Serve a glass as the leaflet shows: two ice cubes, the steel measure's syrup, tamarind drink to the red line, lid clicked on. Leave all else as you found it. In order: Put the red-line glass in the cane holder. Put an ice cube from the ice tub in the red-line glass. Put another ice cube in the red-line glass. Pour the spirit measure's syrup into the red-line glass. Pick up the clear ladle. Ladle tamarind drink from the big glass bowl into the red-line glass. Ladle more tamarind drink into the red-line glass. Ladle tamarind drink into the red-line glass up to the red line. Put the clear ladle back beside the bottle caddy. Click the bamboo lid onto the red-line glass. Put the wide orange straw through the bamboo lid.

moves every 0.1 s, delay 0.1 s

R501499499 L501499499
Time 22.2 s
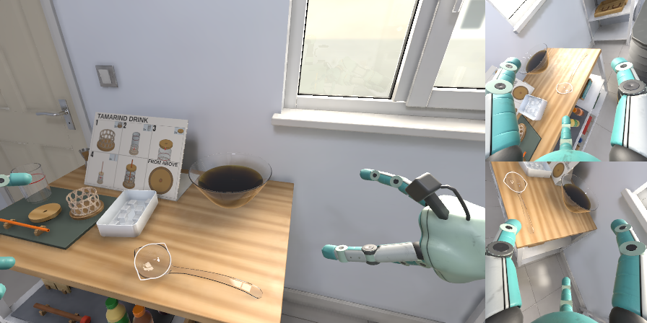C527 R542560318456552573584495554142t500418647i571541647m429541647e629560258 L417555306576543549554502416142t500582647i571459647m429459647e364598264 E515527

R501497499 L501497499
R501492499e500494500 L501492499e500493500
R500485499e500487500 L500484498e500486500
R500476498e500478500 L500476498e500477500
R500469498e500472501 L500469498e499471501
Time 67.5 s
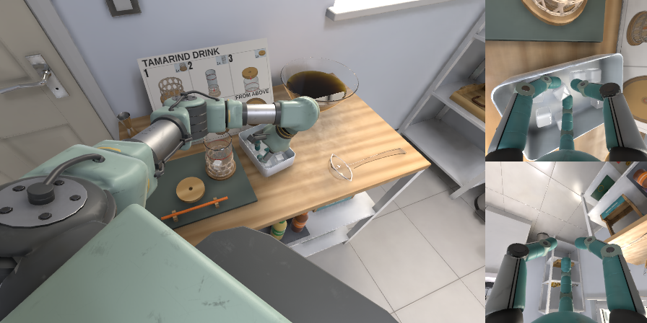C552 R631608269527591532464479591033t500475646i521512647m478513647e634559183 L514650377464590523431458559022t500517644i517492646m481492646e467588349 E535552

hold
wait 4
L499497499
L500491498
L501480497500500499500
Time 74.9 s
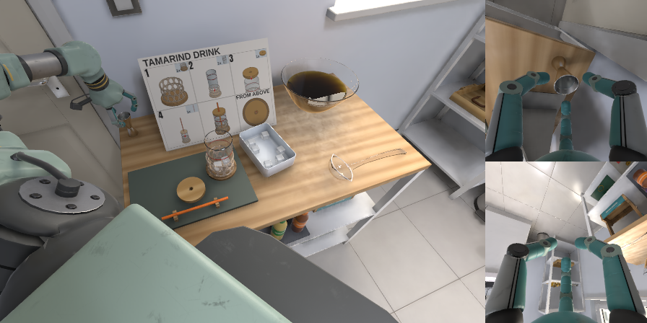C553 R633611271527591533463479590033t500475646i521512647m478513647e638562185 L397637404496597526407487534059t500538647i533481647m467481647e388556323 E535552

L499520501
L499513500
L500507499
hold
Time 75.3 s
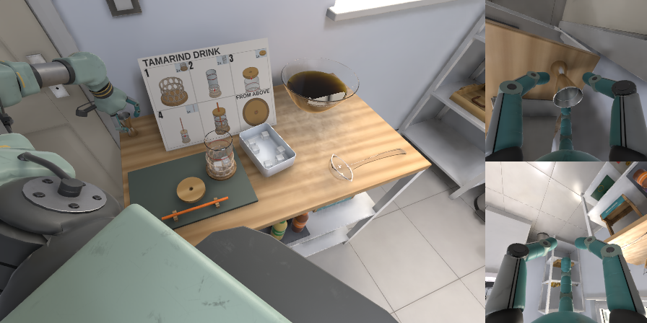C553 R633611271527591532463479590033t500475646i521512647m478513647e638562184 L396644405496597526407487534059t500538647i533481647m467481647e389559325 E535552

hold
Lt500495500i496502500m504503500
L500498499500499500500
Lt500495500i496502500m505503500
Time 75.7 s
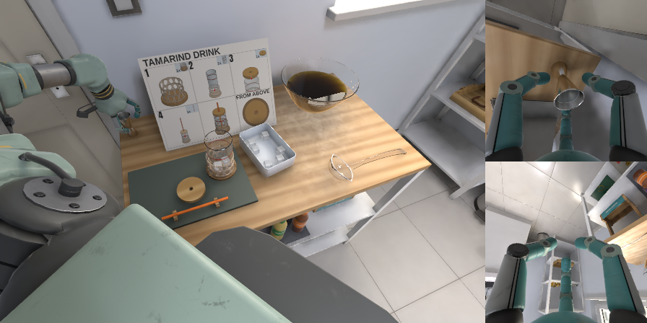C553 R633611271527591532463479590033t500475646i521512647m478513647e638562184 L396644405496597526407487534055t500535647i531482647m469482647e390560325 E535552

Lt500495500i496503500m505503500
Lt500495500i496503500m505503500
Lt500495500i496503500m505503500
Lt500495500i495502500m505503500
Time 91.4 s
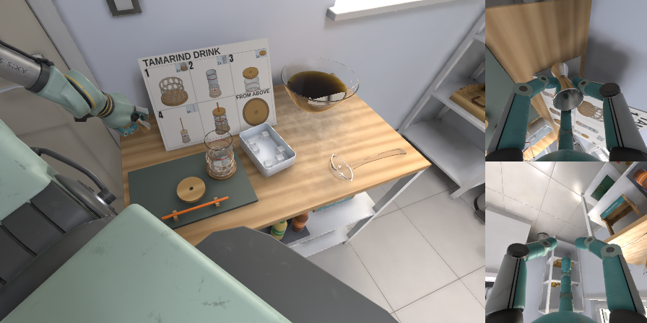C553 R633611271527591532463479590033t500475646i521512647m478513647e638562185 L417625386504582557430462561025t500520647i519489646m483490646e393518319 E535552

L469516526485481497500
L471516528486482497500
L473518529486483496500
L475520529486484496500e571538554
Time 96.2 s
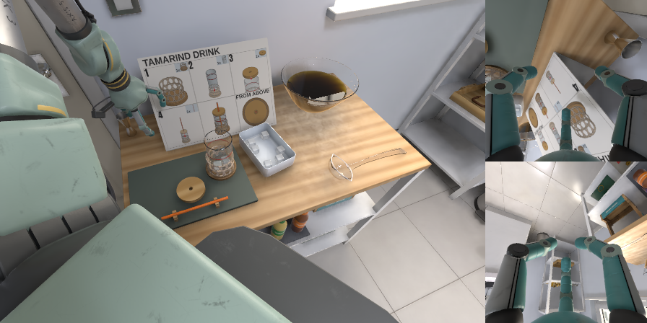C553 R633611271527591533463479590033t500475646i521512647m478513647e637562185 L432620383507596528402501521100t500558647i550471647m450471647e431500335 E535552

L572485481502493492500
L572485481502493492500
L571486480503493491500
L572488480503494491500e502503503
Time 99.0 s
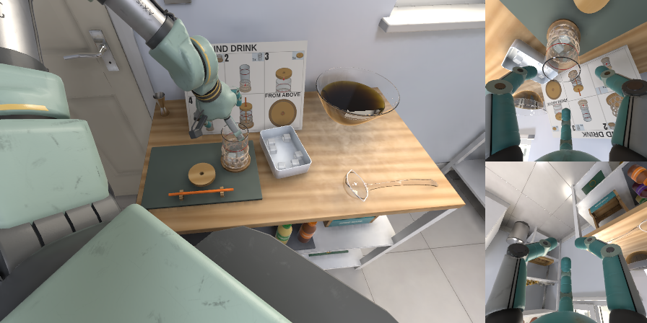C552 R633608273526591533461479590033t500475646i521512647m478512647e640559187 L489609369520590538402522500100t500558647i550471647m450471647e433501337 E535552

B526449585
B527448587
B528447588
B527447587
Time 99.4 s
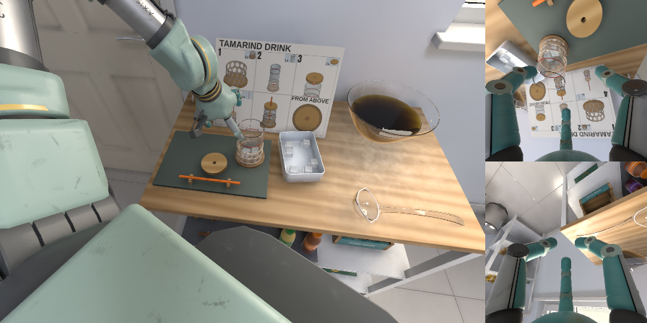C553 R635611269526591533461479590033t500475646i521512647m478512647e641562183 L490612364520590538402522500100t500558647i550471647m450471647e434504333 E535552

B526448585
B525450582
B524452578
B522455573
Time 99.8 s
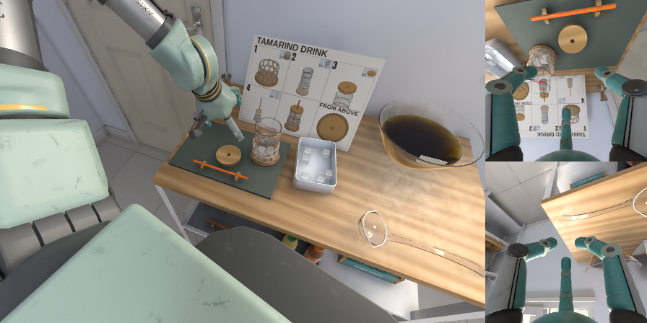C553 R631609269526591533461478590033t500475646i521512647m478513647e637560183 L487609365520591537402521501100t500558647i550471647m450471647e430501334 E535552

B520459568
B518463561
B516467553
B513472545
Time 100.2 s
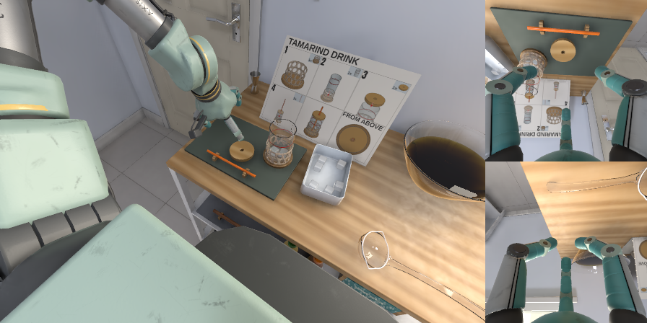C553 R633610271526591533462479590033t500475646i521512647m478513647e638561185 L489610368520591537402521501100t500558647i550471647m450471647e432503337 E535552

B510478536
B507484526
B505490517
hold
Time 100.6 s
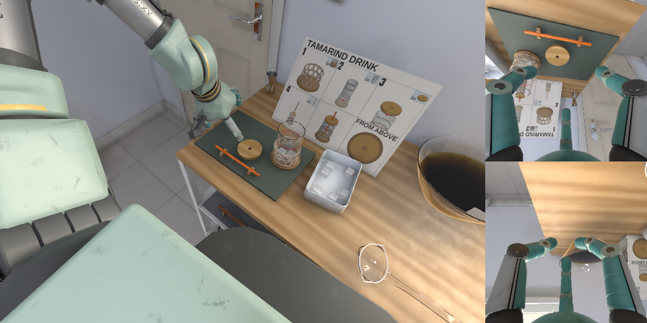C553 R632609269527591532463479590033t500475646i521512647m478513647e635560182 L489609367521591537402521502100t500558647i550471647m450471647e431502337 E535552

hold
hold
hold
hold
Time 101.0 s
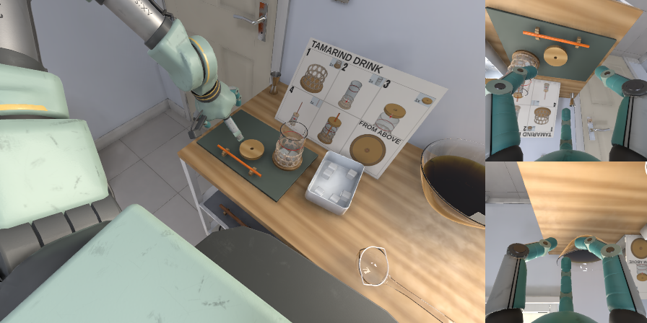C552 R634608267527591532463479590033t500475646i521512647m478513647e638559181 L492608366521590537402522502100t500558647i550471647m450471647e435501335 E535552

hold
hold
hold
hold
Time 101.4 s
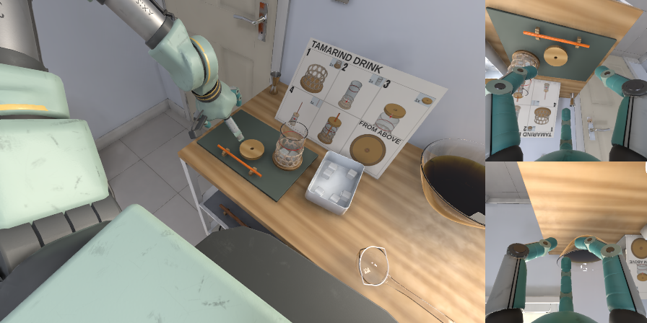C553 R632609268527591532464479591033t500475646i521512647m478513647e635560181 L490609367521591537402521503100t500558647i550471647m450471647e433502338 E535552

E498500
E481502
E451505
E418509
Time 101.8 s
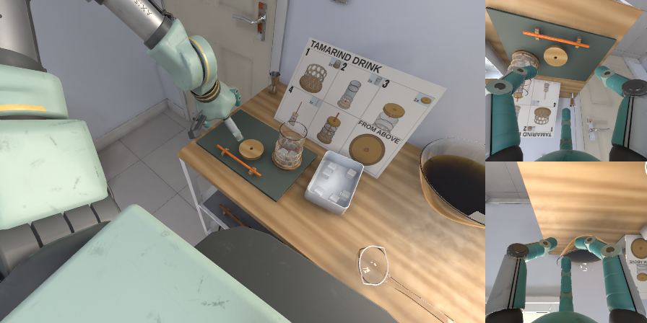C553 R632609268527591532463479591033t500475646i521512647m478513647e636560182 L490609367521591537402522503100t500558647i550471647m450471647e432502337 E534552

E396511
E394511
E414509
hold
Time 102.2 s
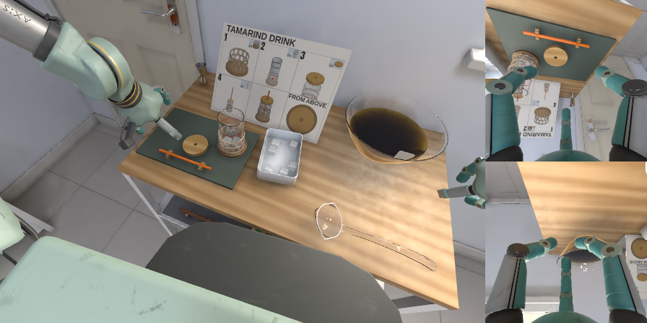C554 R615607310516591539437479575033t500475646i521512647m478513647e646558229 L449607360508591542406521472100t500558647i550471647m450471647e404500313 E513555

hold
hold
hold
hold
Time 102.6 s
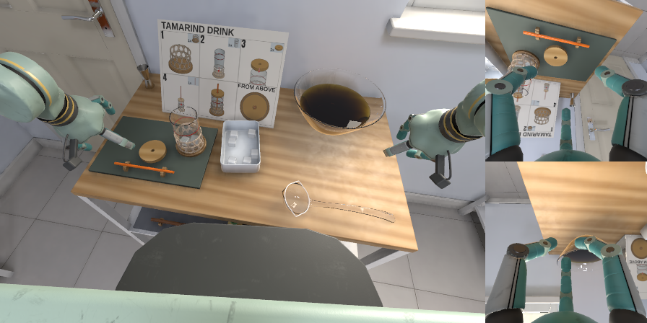C556 R594605330506591542422479558033t500475646i521512647m478513647e642556258 L421605341499591542415521451100t500558647i550471647m450471647e388498285 E503556

hold
hold
R499500498499500502500
R497502497498501504500
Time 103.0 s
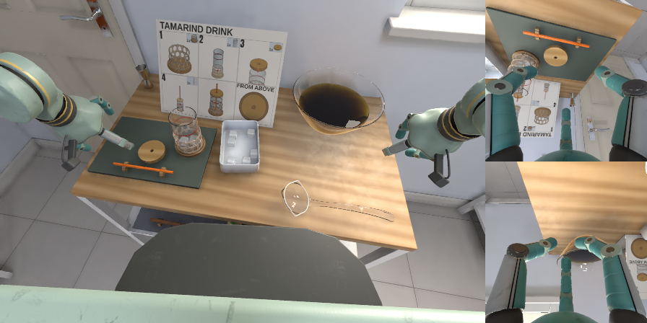C556 R593605331506591542421479558033t500475646i521512647m478513647e642556259 L420605341498591542416522451100t500558647i550471647m450471647e387498285 E503556

R495507494496502510500
R492511491495503515500
R490514489493504520500
R488516488492504522500
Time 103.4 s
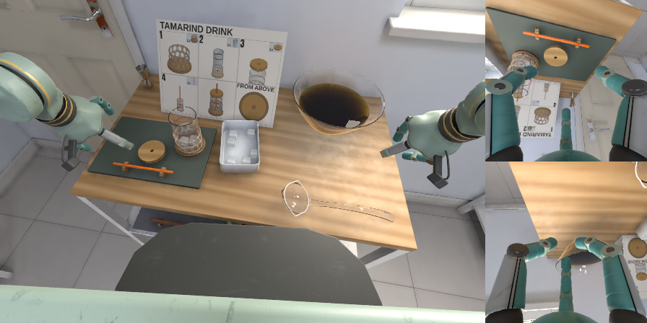C556 R592607329499592539424474560033t500475646i521512647m478512647e642556257 L420605341498591542416522451100t500558647i550471647m450471647e387498285 E503556

R487517488492504524500
R487518487492504524500
R486519487492504525500
R487519487491505525500
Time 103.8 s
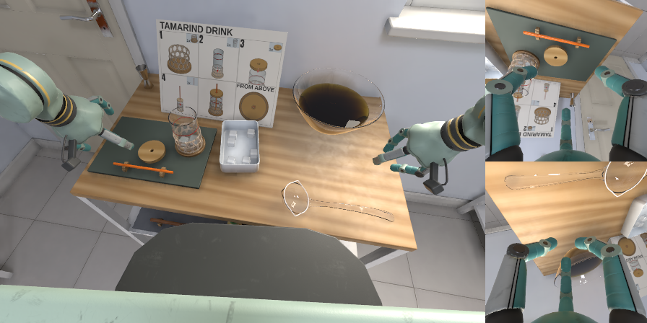C556 R587613326478592531435462566033t500475646i521512647m478512647e644557252 L420605341498591542416522451100t500558647i550471647m450471647e387498285 E503556

R486519487491504525500
R487519487491505525500
R487519486491504524500
R487519487491505524500
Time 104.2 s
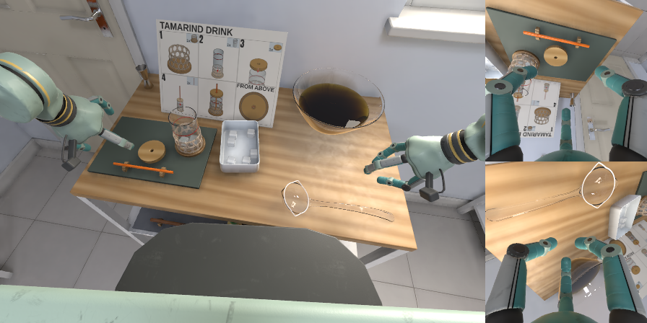C556 R582619322455586524450453573033t500475646i521512647m478512647e645558248 L420605341498591542416522451100t500558647i550471647m450471647e387498285 E503556

R486519487491504524500
R486520487491505525500
R486520487492505525500
R486520487492505525500
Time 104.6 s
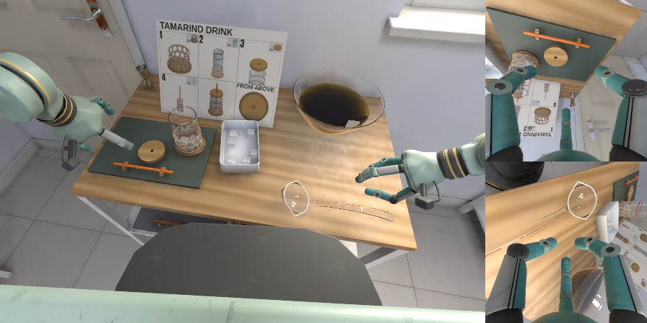C556 R578625318435573518466450580033t500475646i521512647m478512647e645561246 L420605341498591542416521451100t500558647i550471647m450471647e387498285 E503556

R486520487492505524500
R486521487492504524500
R488522488492504521500
R489523490493503518500
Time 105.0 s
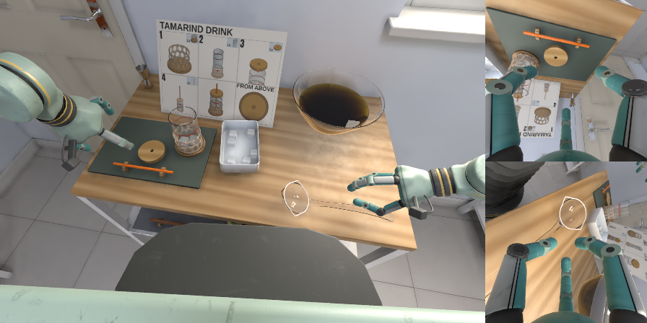C556 R573631314418555516484451586033t500475646i521512647m478512647e643567245 L420605341498591542415521451100t500558647i550471647m450471647e387498285 E503556

R493519493496502512500e492527500
R495515495498501507500e493522499
hold
hold
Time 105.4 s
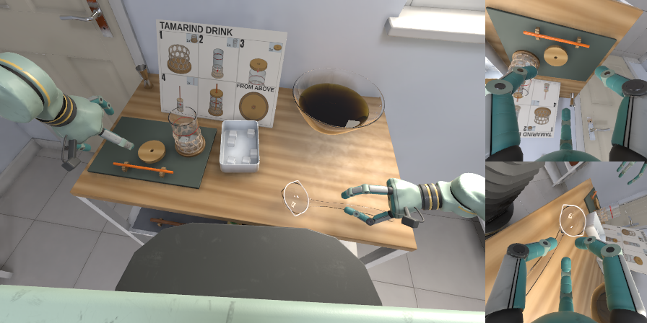C556 R570638311411542516494454589033t500475646i521512647m478512647e641575245 L420605341498591542415521451100t500558647i550471647m450471647e387498285 E503556

hold
hold
hold
hold
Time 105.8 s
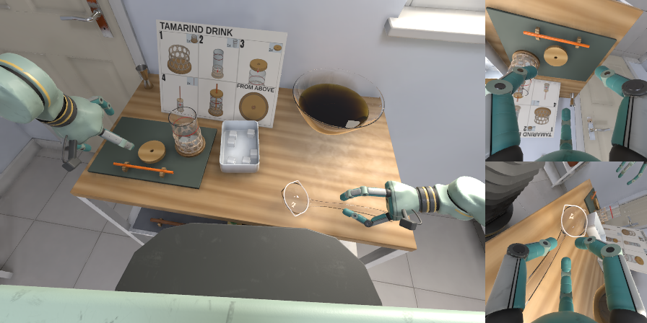C556 R570639311410541516495454589033t500475646i521512647m478512647e641577245 L420606341498591542415521451100t500558647i550471647m450471647e387498285 E503556

hold
R499499500
hold
hold
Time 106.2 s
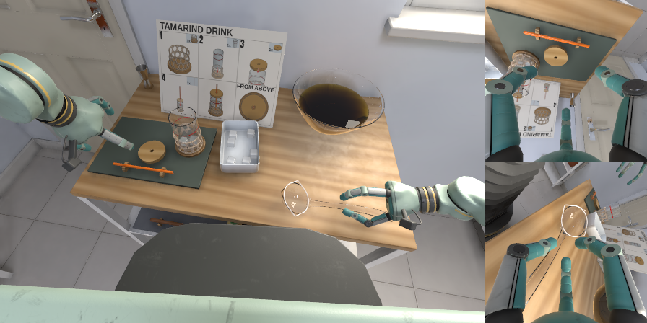C556 R570639311410542516494454589033t500475646i521512647m478512647e641577245 L420606341498591542416521451100t500558647i550471647m450471647e387498285 E503556

R499498499
hold
hold
hold
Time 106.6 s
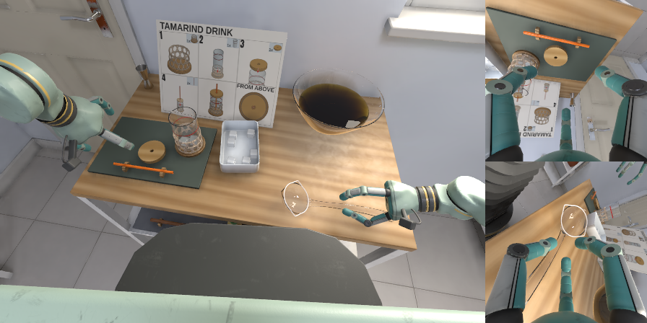C556 R569639311410541516494454589033t500475646i521512647m478512647e641577245 L420606341498591542416521451100t500558647i550471647m450471647e387498285 E503556

R500501499
R500504499
R500511499e495514499
R499517499e493520498
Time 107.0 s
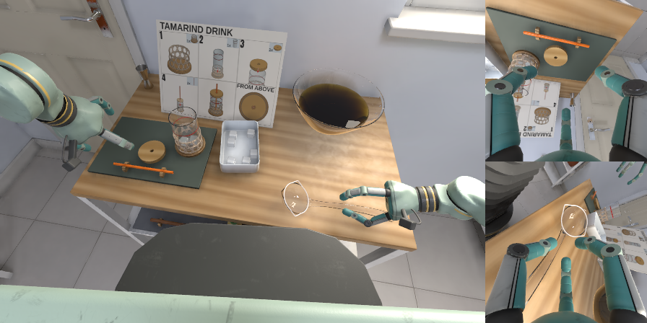C556 R570640311410542516494454589033t500475646i521512647m478512647e641577245 L420606341498591542415521451100t500558647i550471647m450471647e387498285 E503556

R499521499e490526498
R500522500e490525498
R500518500e491522498
R500513499e493517499
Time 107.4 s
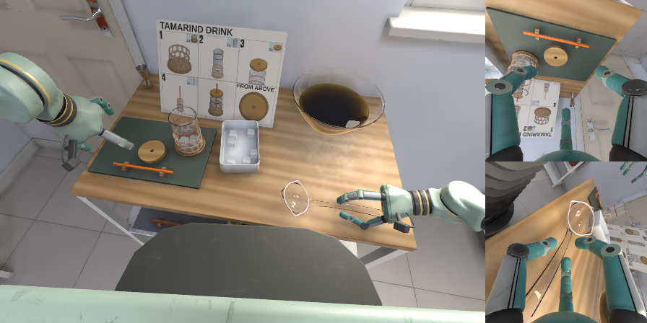C556 R570645311410541516494454589033t500475646i521512647m478512647e638584244 L420605341498591542416521451100t500558647i550471647m450471647e387498285 E503556

Re495510499
hold
hold
Rt500504500i496498500m504498500
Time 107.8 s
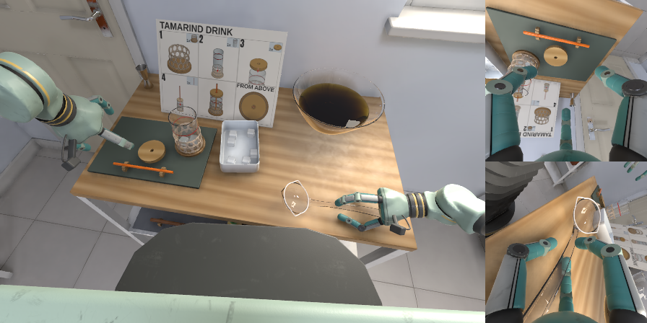C556 R570649311410542516494454589033t500475646i521512647m478512647e637587243 L420605341498591542415521451100t500558647i550471647m450471647e387498285 E503556

Rt500505500i495497500
Rt500505500i495497500m504498500
Rt500505500i495497500m504497500
Rt500505500i495497500m504497500
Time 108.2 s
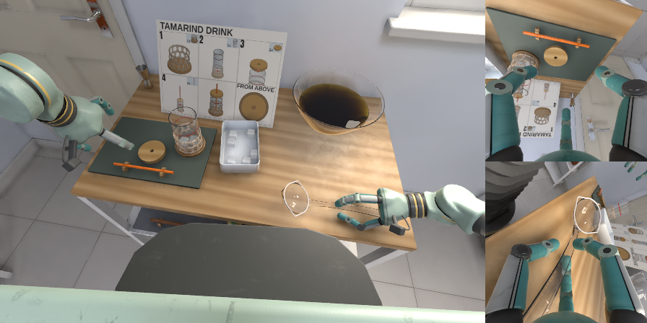C556 R570649311411542516494454589025t500480646i517510647m482511647e637588243 L420606341498591542415521451100t500558647i550471647m450471647e387498285 E503556

Rt500505500i495497500m504497500
Rt500505500i499499499m505498500
Rt500505500m505498500
Rt500505500m505498500
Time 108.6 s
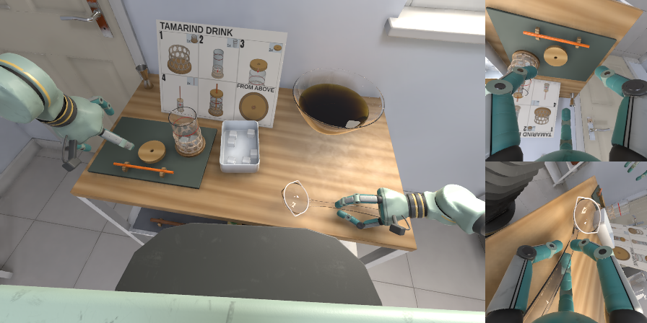C556 R570649311411542516494454589015t500486647i514508648m486508647e637588243 L420606341498591542416522451100t500558647i550471647m450471647e387498285 E503556

Rt500505500m505497500
Rt500505500i499500500m505497500
Rt500505500m505497500
Rt500501499m502499499
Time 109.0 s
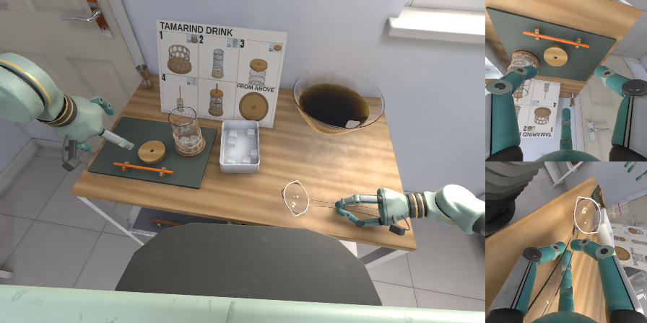C556 R570649311411542516494454589007t500492647i515508647m492505647e637588243 L420606341498591542416522451100t500558647i550471647m450471647e387498285 E503556

Rt500512493i484490491m515491489
Rt500522484i471483478m527483475
hold
Rt500523483i470483476m528483473
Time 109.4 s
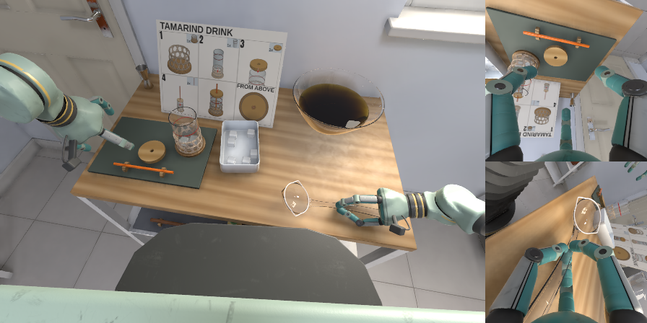C556 R570649311411542516494454589001t500494645i512507646m495504646e637588243 L420606341498591542416522451100t500558647i550471647m450471647e387498285 E503556

Rt500521485i472484478m527484476
Rt500520486i474485480m525485478
hold
Rt500520487
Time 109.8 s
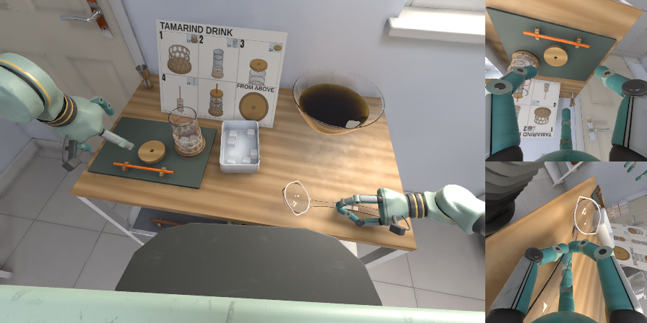C556 R570649311410542516494454589000t500495645i512507645m495504645e637588243 L420606341498591542415521451100t500558647i550471647m450471647e387498285 E503556

hold
hold
R499497499
R499494499e500502499
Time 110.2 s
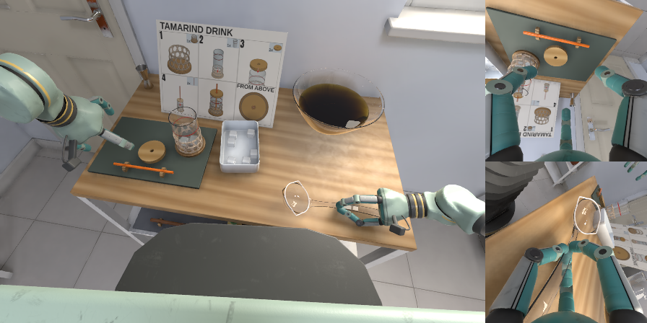C556 R570649311410542516494454589001t500495645i512507645m495504645e637588243 L420606341498591542415521451100t500558647i550471647m450471647e387498285 E503556

R500487500e501500497
R500478500499500498500
R501464502499500494500
R502450503498500490500
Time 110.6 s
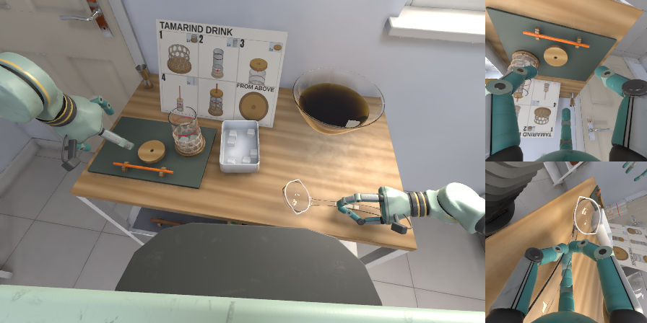C556 R570646311411542516494455589000t500495645i512507645m495504645e637587242 L420605341498591542416521451100t500558647i550471647m450471647e387498285 E503556

R502438505498500487500
R501431506497500484500
R500432506497500483500t500521485i472484478m527484476
R499437505498500484500t500524482i469482474m530482471
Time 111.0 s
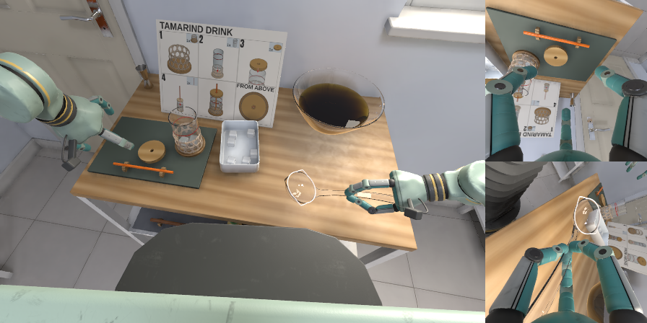C556 R570630313417553514489458590000t500495645i512507645m495504645e642573242 L420605341498591542415521451100t500558647i550471647m450471647e387498285 E503556

R499452504498500488500t500527480i467481470m532481467
R500466502499501492500t500528478i465480468m534480465
R500482501
hold
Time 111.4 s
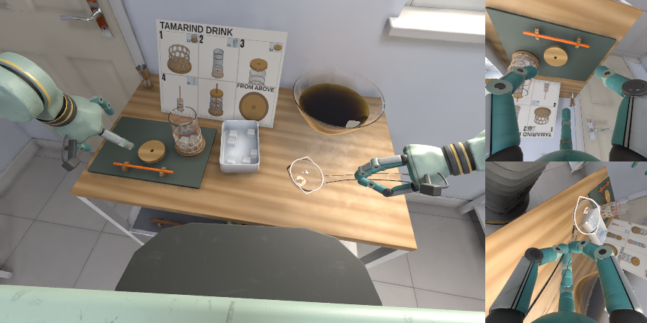C556 R571614315426566513482462591000t500495645i511507645m495503645e644564244 L420605341498591542415521451100t500558647i550471647m450471647e387498285 E503556

hold
hold
R499498499
hold
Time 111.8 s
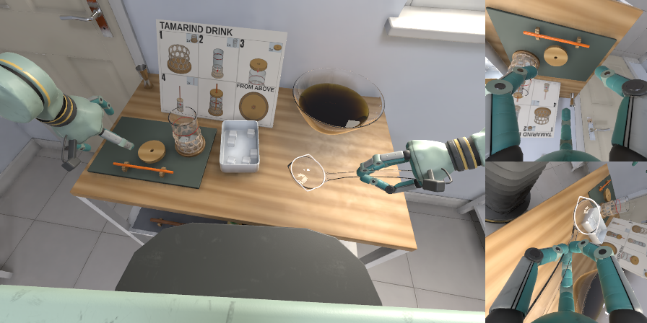C556 R571612315427567513483463591000t500495645i511507645m495503645e644563244 L420605341498591542415521451100t500558647i550471647m450471647e387498285 E503556

R500497501500500499500
R501494504500502498500
R504489512499505496500
R508481523499510492500
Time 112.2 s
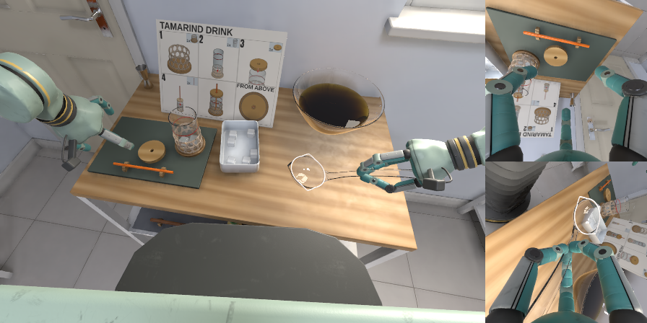C556 R571611315427567513482463591000t500495645i511507645m495503645e644563244 L420605341498591542416521451100t500558647i550471647m450471647e387498285 E503556

R510474533499514489500
R511468542499517486500
R510465546499519485500t500523483i470483475m529483472
R510464549498520484500t500521485i473484478m527484476
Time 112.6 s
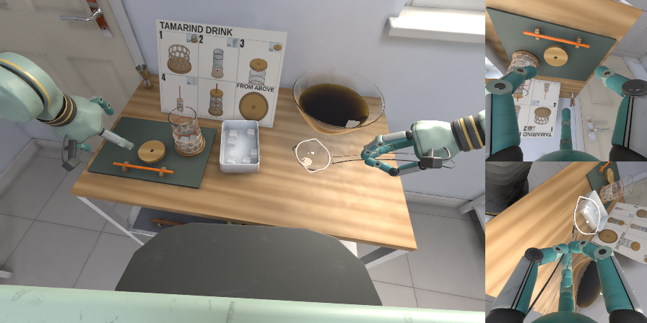C556 R574605324437574521490466593000t500495645i511507645m495503645e643563249 L420605341498591542416521451100t500558647i550471647m450471647e387498285 E503556

R509466550498520484500t500524483i470482475m530482472
R507468552498520484500t500526480i467481470m532481467
R506471553499520484500t500528478i465480468m534480465
R504474555499520483500
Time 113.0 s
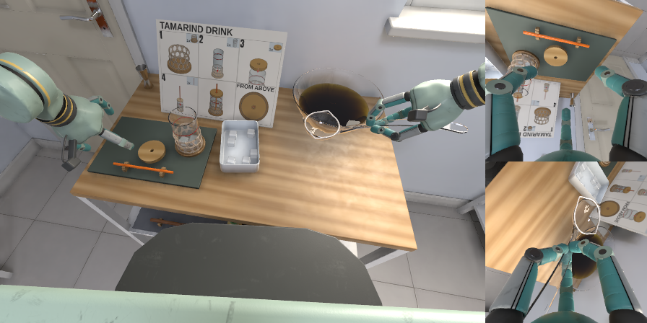C556 R578595340456584530504469595000t500495645i511507645m495503645e639562264 L420605341498591542415521451100t500558647i550471647m450471647e387498285 E503556

R503478556499521483500
R502481558499521483500
R501485559499521483500
R499489559499520483500
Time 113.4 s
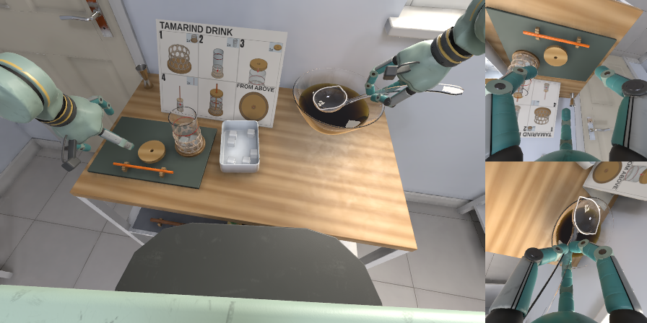C556 R580589358479591535519468593000t500495645i511507645m495503645e630557282 L420605340498591542416521451100t500558647i550471647m450471647e387498285 E503556

R498497555498518484500
R497508547497514486500
R497521534496510489500
R497533521496506493500
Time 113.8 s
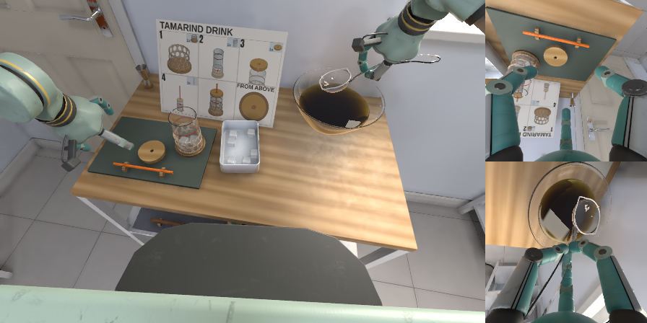C556 R581587376502594535532466589000t500495645i511507645m495503645e616551298 L420605340498591542416521451100t500558647i550471647m450471647e387498284 E503556

R498540511496503496500
R500540504497502498500t500525480i468481471m532481468
R500537501498501500500t500520486i473484479m526484477
R501533500t500519487i474485481m525485478
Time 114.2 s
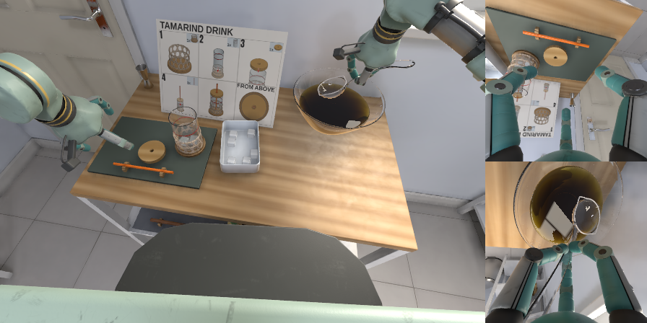C556 R578601384510595530534469588000t500495645i511507645m495503645e607557306 L418608342498591542416522451100t500558647i550471647m450471647e386500286 E503556

R502530500499501503500
R503526499499502505500
R506522499498504509500
R510516499498506514500
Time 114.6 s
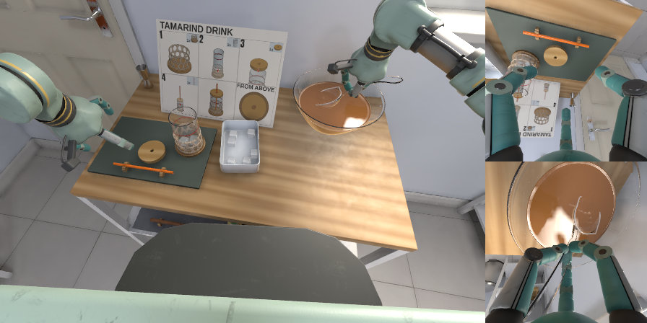C556 R578611385508596528536471589000t500495645i512507645m495503645e606563306 L418608342498591542416522451100t500558647i550471647m450471647e385500286 E503556

R513512499497507518500
R514508498497508520500
R512506498498507519500
R509503498499506515500
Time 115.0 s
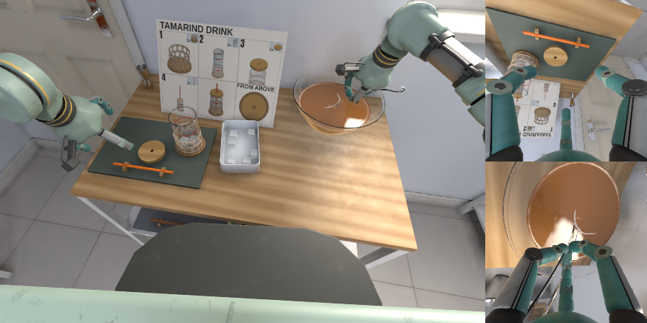C556 R581616385494597525546480586000t500495645i511507645m495503645e609567303 L418608342498591542416522451100t500558647i550471647m450471647e385500286 E503556

hold
R502500499500502505500
hold
R500499499
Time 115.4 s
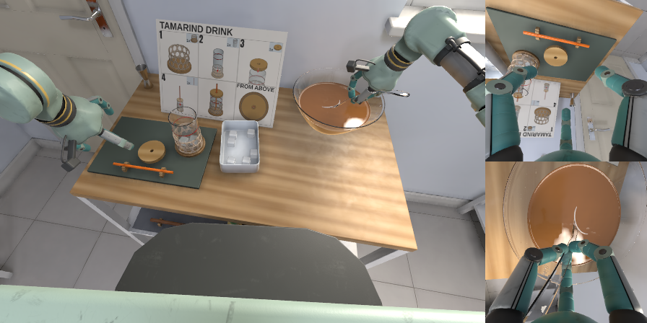C556 R585615382483595525553488584000t500495645i512507645m495503645e612566299 L420605340498591542416522451100t500558647i550471647m450471647e387498284 E503556

hold
hold
hold
hold
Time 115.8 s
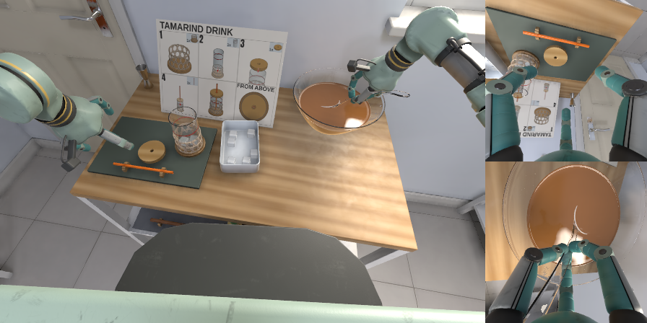C556 R585615383482595525553488584000t500495645i512507645m495503645e613566299 L420605340498591542416522451100t500558647i550471647m450471647e387498284 E503556

R500499498
hold
hold
R500497498
